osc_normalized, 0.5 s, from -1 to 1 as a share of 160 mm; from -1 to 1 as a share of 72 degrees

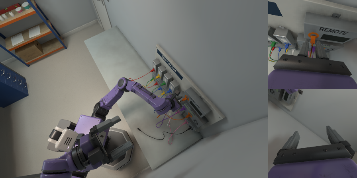R 406 62 784, 71 69 -16, -43 60 68, 94. L 640 380 402, 59 53 -61, 66 -75 -1, 27. Base. Camera 510 17 1235, -21 41 -89, 97 23 -12

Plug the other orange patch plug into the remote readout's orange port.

[0.000, 0.000, 0.000, 0.000, 0.000, 0.000, -1.00, 0.059, 0.043, 0.017, -0.052, 0.049, 0.013, 0.43, 0.000, 0.000, 0.000]
